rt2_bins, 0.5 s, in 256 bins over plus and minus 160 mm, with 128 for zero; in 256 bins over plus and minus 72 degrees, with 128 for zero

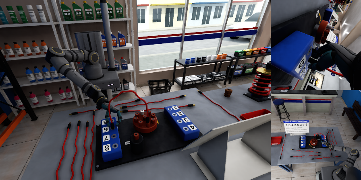R 593 91 78, 84 -15 -51, 19 98 1, 29, tips 12 18 105, 17 59 105, 4 60 105. Base. Camera 1090 103 531, -86 19 -48, 24 97 -5

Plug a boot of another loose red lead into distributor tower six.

0 90 135 167 128 128 128 166 128 128 128 128 128 128 128 128 128 128 128 128
